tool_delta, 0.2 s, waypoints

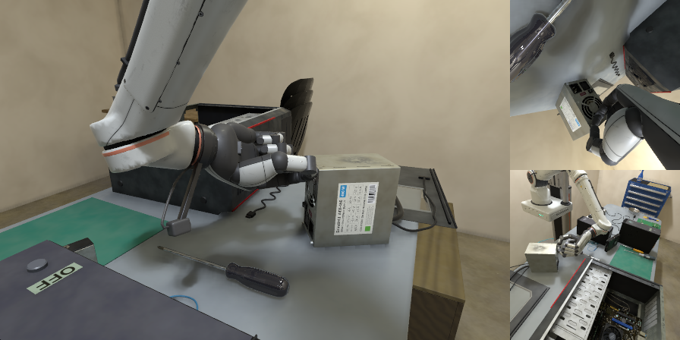R 104 169 481, 100 1 1, -2 49 87, 0, tips 24 54 154, 27 75 156, 9 62 93, -14 58 82, -30 58 74. Camera 314, 0 33 95, 100 1 0

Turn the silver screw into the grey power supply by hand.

R500500499499499549500t501504498i501497498m500501499r499501499l500501499
